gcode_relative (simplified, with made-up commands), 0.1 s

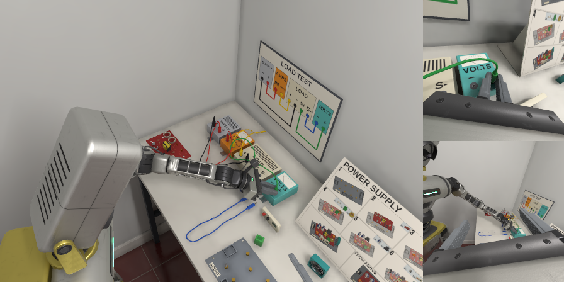R 424 -140 1271, -17 98 -7, 90 18 40, 110. L 632 297 914, 88 -15 -46, -17 -99 0, 12. Base. Camera 253 -402 1961, 14 68 -72, 98 -20 0

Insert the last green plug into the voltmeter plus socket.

T2 G91 G1 X-0.9 Y0.1 Z0.1 A0.1 B0.2 C0.0 S23.9
